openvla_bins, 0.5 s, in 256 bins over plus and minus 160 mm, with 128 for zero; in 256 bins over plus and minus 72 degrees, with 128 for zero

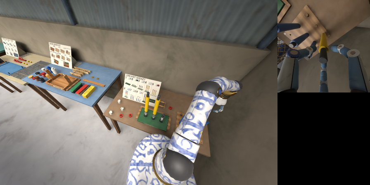R 606 126 778, -1 66 75, 100 2 -1, 48, tips 0 -31 147, 28 16 146, -28 17 146. Base. Camera 919, 0 -66 -75

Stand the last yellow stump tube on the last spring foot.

128 143 145 128 128 128 59 128 134 128 124 126 128 132 125 128 128 128 128
